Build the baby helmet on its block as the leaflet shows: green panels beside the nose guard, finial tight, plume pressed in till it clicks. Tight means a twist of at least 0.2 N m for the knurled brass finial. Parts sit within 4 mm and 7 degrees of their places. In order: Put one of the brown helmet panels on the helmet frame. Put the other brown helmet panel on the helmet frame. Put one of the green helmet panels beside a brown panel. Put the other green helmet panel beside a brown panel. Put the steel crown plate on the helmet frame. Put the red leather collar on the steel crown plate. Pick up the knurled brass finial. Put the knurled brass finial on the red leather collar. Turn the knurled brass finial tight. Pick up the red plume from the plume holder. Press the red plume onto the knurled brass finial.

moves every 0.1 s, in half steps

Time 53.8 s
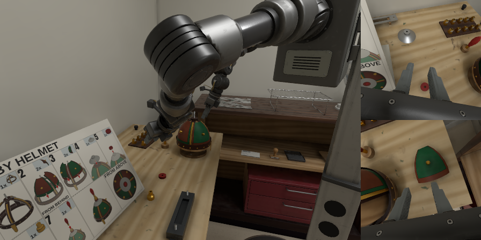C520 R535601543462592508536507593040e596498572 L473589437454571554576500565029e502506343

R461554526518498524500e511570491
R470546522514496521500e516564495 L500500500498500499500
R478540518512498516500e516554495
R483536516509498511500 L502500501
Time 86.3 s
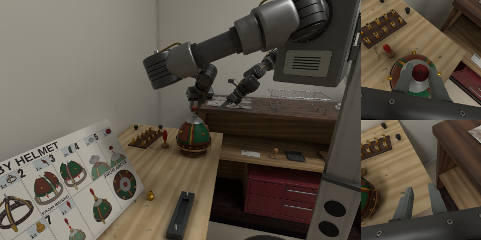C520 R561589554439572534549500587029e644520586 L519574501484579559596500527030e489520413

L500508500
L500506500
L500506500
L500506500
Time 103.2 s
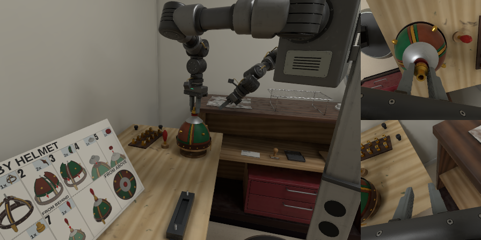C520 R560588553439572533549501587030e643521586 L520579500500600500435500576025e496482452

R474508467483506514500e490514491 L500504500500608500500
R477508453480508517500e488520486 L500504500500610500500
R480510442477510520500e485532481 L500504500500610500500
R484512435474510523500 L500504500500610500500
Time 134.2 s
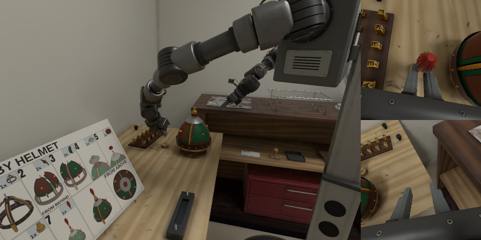C520 R561589554439572533548501588034e644519587 L482614512529580552587500451012e495519434

hold
L500496500
L498482499501496502500
L499464498500490506500
L498448493500482508500
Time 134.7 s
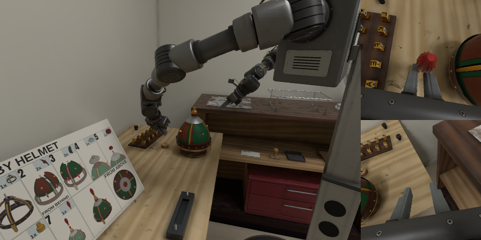C520 R561589554439572533548501588034e644519587 L481611512526580553589502454012e492516430

L499440491499478510500
L500434487500474513500
L502430486500470515500
L506426481502466515500
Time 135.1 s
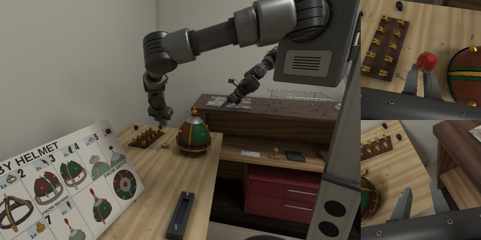C520 R561589554439572533548501588034e644519587 L481598509508582556595510471012e485507418

L508422480502466515500
L512420474502466513500
L515418471505466512500
L524416468506466506500
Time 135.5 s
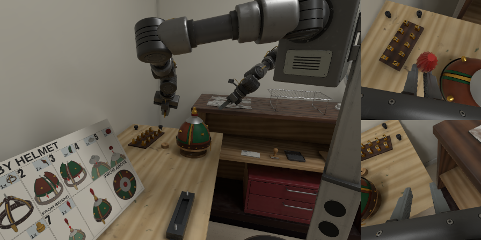C520 R561589554439572533548501588034e644519587 L483583505489581557598519492012e482499408

L534414464506466502500
L542424467506472494500
L551436470506476487500
L557456478506482481500
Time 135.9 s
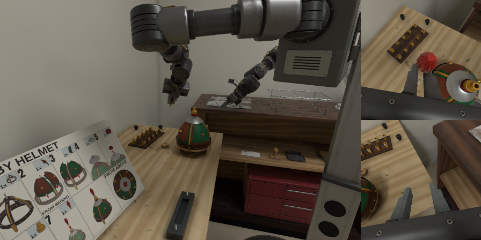C520 R561589554439572533548501588034e644519587 L492565497477578558597516517012e481492403

L559472485505486478500e500476506
L557492492502488480500
L552504499503490484500
L544512505501494490500
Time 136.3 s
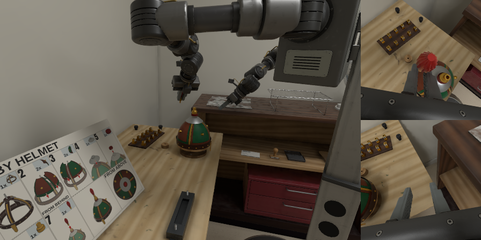C520 R561589554439572533548501587034e644519587 L503562495482579558596503526012e481489406

L536514507500498494500
L520510504
hold
hold
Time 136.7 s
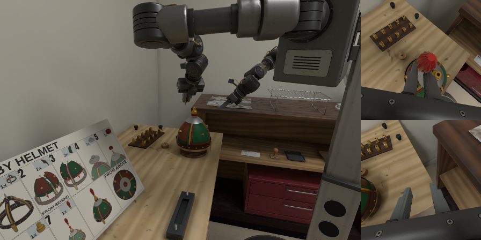C520 R561589554439572533548501588034e644519587 L508564496483580558596500527012e481491409

hold
hold
L515498505
L531496507
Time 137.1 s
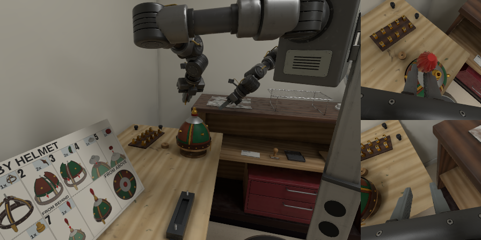C520 R561589554439572533548501588034e644519587 L508564496483580558596500527012e481491410

L543496511500502500500
L543500511
L535506509
L527510506
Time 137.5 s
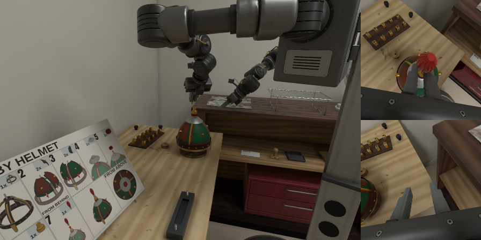C520 R561589554439572533548501587034e644519587 L517564499484580558596500527012e483490418

L518514503
L510514501
L504512499
L500510500
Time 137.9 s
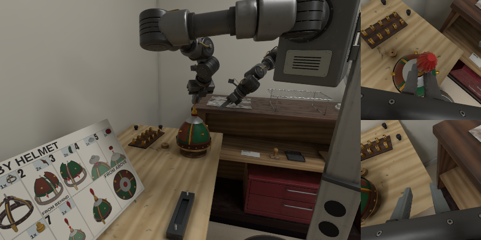C520 R561589554439572533548501588034e644519587 L520567499484580558596500527012e483493421

L500508500
L500506500
L500506500
L500506500
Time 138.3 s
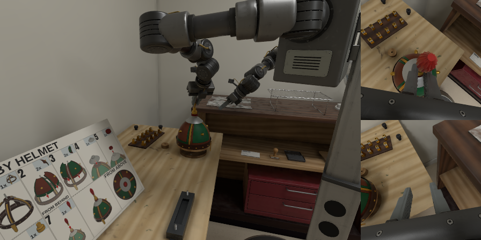C520 R561589554439572533548501588034e644519587 L519568499484580558596500527012e483494420

L500508500
L500512500
L501514498
L501512498
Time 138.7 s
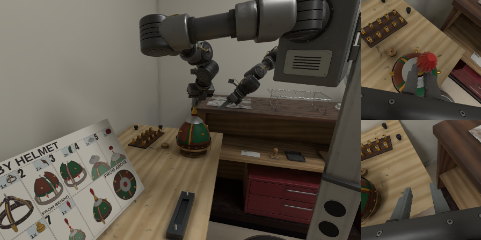C520 R561589554439572533548501588034e644519587 L519570499484580558596500527012e484497419

hold
hold
hold
L500506500
L500510500
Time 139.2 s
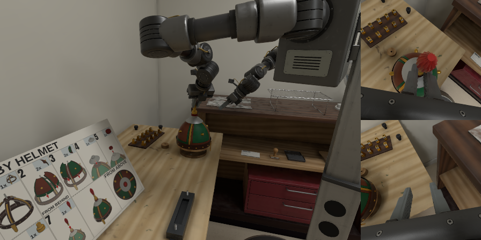C520 R561589554439572533548501587034e644519587 L520571499484580558596500527012e484497419

L500516500
L500520500e498508499
hold
hold
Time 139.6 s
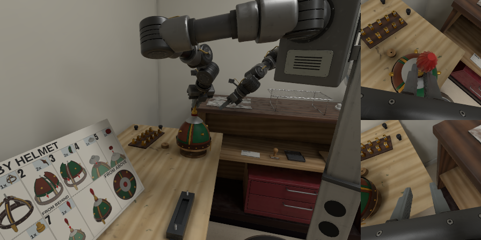C520 R562588553439572534548500588034e644519587 L520571499483578560596500527012e484498418

hold
L499512498
L499504498
L501500498
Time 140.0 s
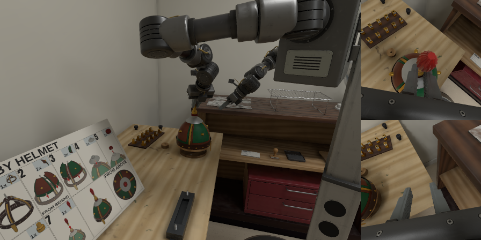C520 R562589554439572533548501588034e644519587 L519571499484579559596500527012e484498419

L501496498
L501494498
L500492500
hold
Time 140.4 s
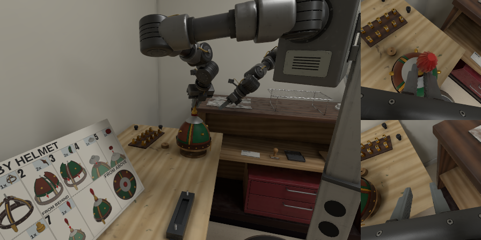C520 R561589554439572533548501587034e644519587 L519571499484580558596500526012e484496420

L500494500
hold
hold
L501500498
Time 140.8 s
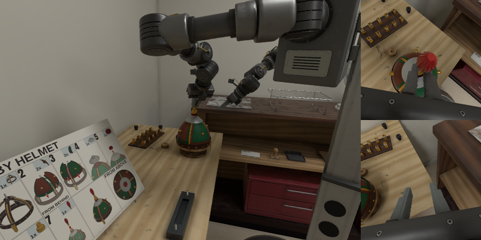C520 R561589554439572533548501588034e644519587 L519571499484580558596500527012e484496420

L501502498502500501526
hold
hold
L502500501
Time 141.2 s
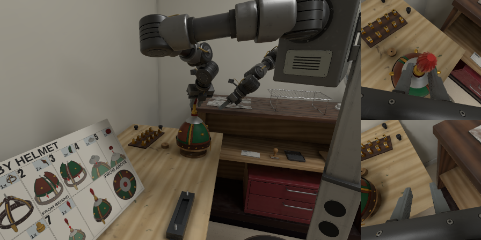C520 R561588554439572533548501588034e644519587 L519571499484580558596500526036e484497419

hold
L500502500
L501498498
L503486490
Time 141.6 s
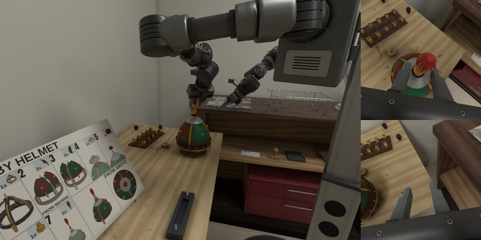C520 R561589554439572533548501588034e644519587 L519571499484580558596500527038e484497419

L506470481
L507458471
L509452465
L510448461
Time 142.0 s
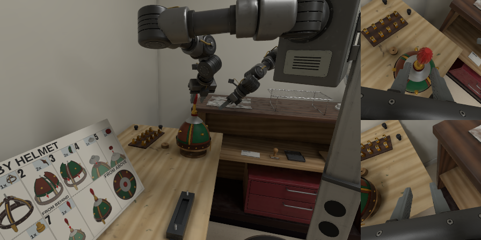C520 R561589554439572533548501588034e644519587 L521563494484579559596500526038e483489418

L510448459
L512452462
L510458467498500499500
L506474479
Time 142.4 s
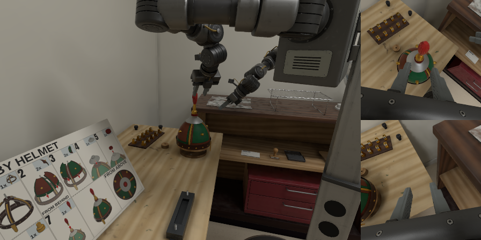C520 R561589554439572533548501588034e644519587 L523553486484579559596500526038e482478417

hold
hold
hold
hold
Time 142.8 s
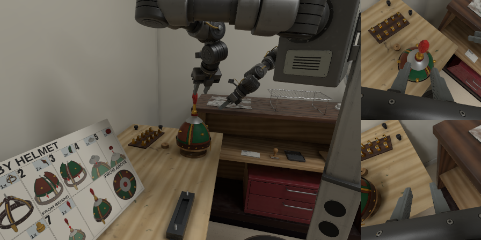C520 R561589554439572533548501588034e644519587 L523552485484580558596500527038e482476417

hold
hold
hold
hold
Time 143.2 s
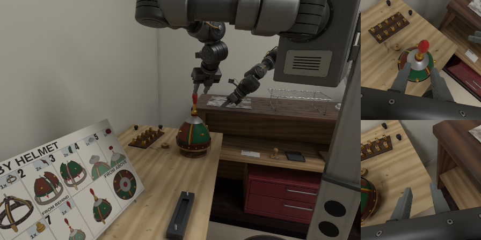C520 R561589554439572533548501588034e644519587 L523552485484580558596500526038e482476417

hold
hold
hold
hold
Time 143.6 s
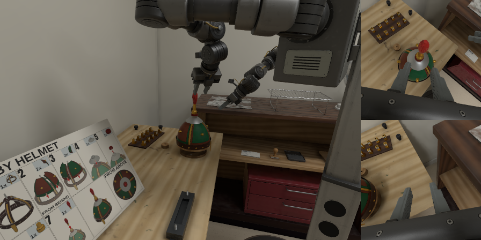C520 R561589554439572533548501588034e644519587 L523552485484580558596500526038e482476417

hold
hold
hold
hold
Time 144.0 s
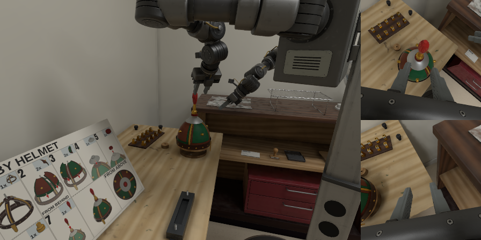C520 R561589554439572533548501588034e644519587 L523552485484580558596500526038e482476417

done
